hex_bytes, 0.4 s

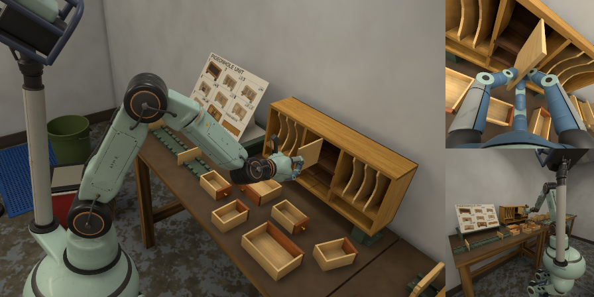R 290 694 932, 75 30 59, 62 1 -79, 1, tips 0 -12 146, 5 5 146, -5 5 145. Base. Camera 943, 3 57 82, 100 -6 0

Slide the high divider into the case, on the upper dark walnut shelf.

834805889800800800EB4800800800800800800800800800800800800
